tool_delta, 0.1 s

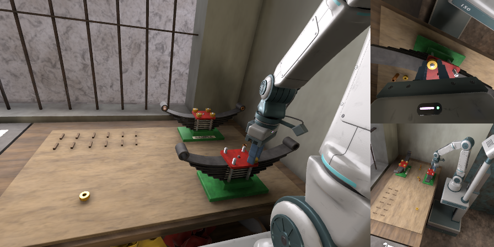R 255 320 456, 0 100 0, -72 0 -69, 25. Base. Camera 462, 5 44 90, 99 -11 0

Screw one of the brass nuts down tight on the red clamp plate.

R501501500500500501511 B500500500
